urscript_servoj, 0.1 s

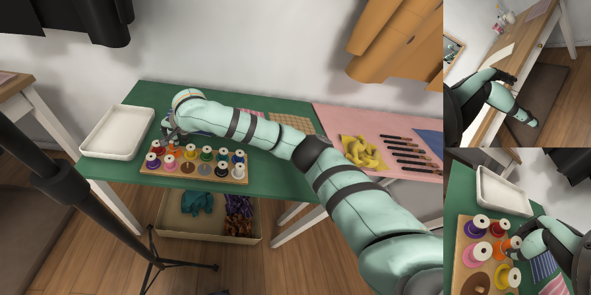R joints 79 40 -51 96 72 -89 70, 624 -44 72, 0 0 -100, 92 38 0, 23, tips 13 21 104, 17 56 105, 3 56 106. L joints 68 131 -66 124 90 -61 93, 432 529 167, 0 -1 -100, -71 -70 0, 81, tips 13 10 103, 18 -89 104, 3 -89 105. Torso joints 112. Base. Head -20 32. Camera 241 -29 486, 59 -29 -75, -32 -94 11
servoj([1.3791, 0.6979, -0.8888, 1.6729, 1.2613, -1.5553, 1.2186]) # right
rq_move(183) # right
set_thumb([0.013, 0.021, 0.104]) # right
set_index([0.017, 0.056, 0.105]) # right
set_middle([0.003, 0.056, 0.106]) # right
servoj([1.1929, 2.2935, -1.1450, 2.1560, 1.5770, -1.0573, 1.6195]) # left
rq_move(0) # left
set_thumb([0.013, 0.010, 0.103]) # left
set_index([0.018, -0.089, 0.104]) # left
set_middle([0.003, -0.089, 0.105]) # left
set_torso([0.112])
set_base([0.000, 0.000, 0.0000])
set_head([-0.3475, 0.5585])

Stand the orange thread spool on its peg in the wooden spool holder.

servoj([1.3692, 0.6939, -0.8921, 1.6700, 1.2469, -1.5445, 1.2147]) # right
rq_move(230) # right
set_thumb([0.014, 0.032, 0.102]) # right
set_index([0.017, 0.049, 0.103]) # right
set_middle([0.004, 0.051, 0.103]) # right
set_base([0.000, 0.000, 0.0003])
set_head([-0.3464, 0.5604])
